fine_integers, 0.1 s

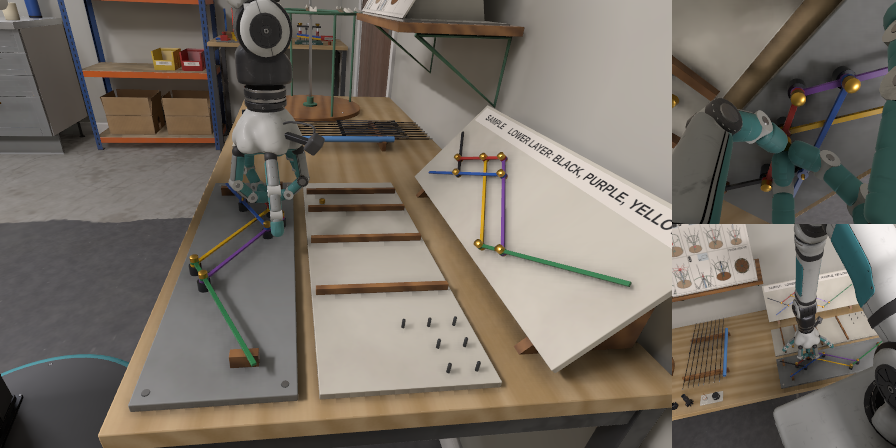R 512 -10 32, 0 0 -100, -92 39 0, 6, tips 0 -10 132, 101 -33 138, 7 9 132, -7 9 132, -102 -33 138. Camera 425 -589 320, 29 82 -49, 95 -31 4
51164,-1043,3190,-17399,26157,-17,566,0,-1005,13224,10143,-3335,13794,714,884,13230,-710,851,13221,-10177,-3286,13829

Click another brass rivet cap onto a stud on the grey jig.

51123,-946,2667,-17391,26156,-23,186,0,-819,13082,10106,-3333,13816,561,721,13085,-603,762,13149,-10171,-3276,13836
